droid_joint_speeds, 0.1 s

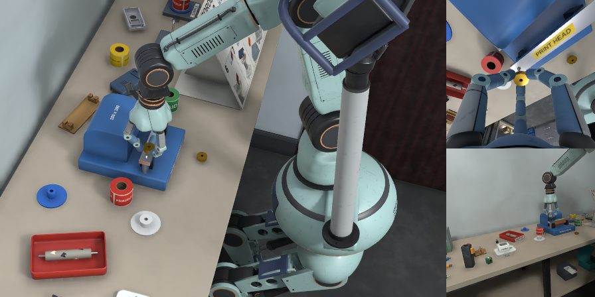R joints -22 4 109 -5 57 -172, 372 151 132, -1 0 -100, -96 -28 1, 20, tips 0 -18 146, 16 9 146, -15 9 146. Torso joints 166. Camera 182 1252 1354, 1 -68 -73, -98 -16 13

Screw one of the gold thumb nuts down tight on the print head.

[0.03, 0.07, 0.04, 0.00, -0.11, -0.02, 0.96, 0.000, 0.000, 0.000, 0.000, 0.000, 0.000, 0.000, 0.000, 0.000, 0.000]
